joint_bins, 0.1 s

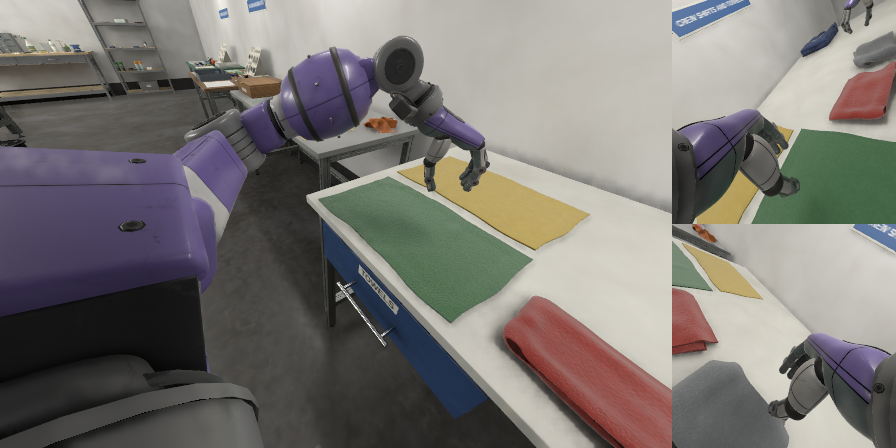R joints 148 80 -104 103 97 -52 -2, 555 -342 930, 13 6 -99, 90 41 14, 44, tips 15 17 124, 21 76 125, 4 76 126, -13 76 122. L joints 109 70 -54 104 96 -67 -9, 551 268 955, 11 -9 -99, -76 64 -14, 46, tips 15 -16 125, 21 -77 126, 4 -78 125, -12 -78 122. Torso joints 279. Base. Head 57 40. Camera 170 71 1170, 41 64 -64, 84 -54 0

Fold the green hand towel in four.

128 128 128 128 128 128 128 117 128 128 128 128 128 128 128 128 128 128 128 128 128 128 128 128 128 128 128 123 128 128 128 128 128 128 128 128 128 128 128 128 128 127 141 128 128 128
